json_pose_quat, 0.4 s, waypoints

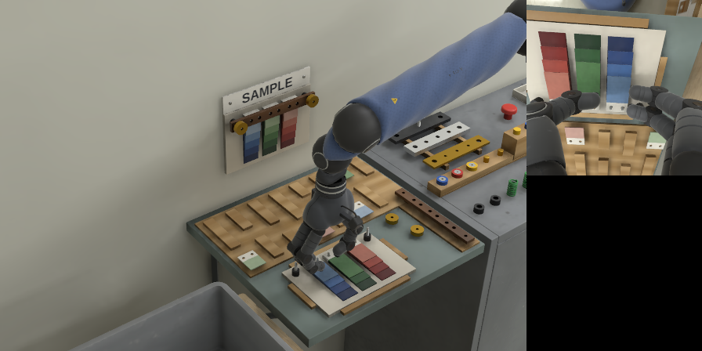R 615 17 47, 1 0 -100, 12 99 0, 38, tips 0 -31 159, 15 29 160, -15 29 160. Base. Camera -318 1038 1225, 61 -55 -57, -67 -74 0
{"arm": {"position": [0.615, 0.017, 0.047], "rotation": [0.004, 0.058, 0.998, 0.000], "gripper": 0.038, "thumb": [0.000, -0.031, 0.159], "index": [0.015, 0.029, 0.160], "middle": [-0.015, 0.029, 0.160]}, "base": [0.000, 0.000, 0.000]}

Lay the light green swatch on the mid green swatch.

{"arm": {"position": [0.712, -0.109, 0.059], "rotation": [0.013, 0.058, 0.998, 0.000], "gripper": 0.037}}
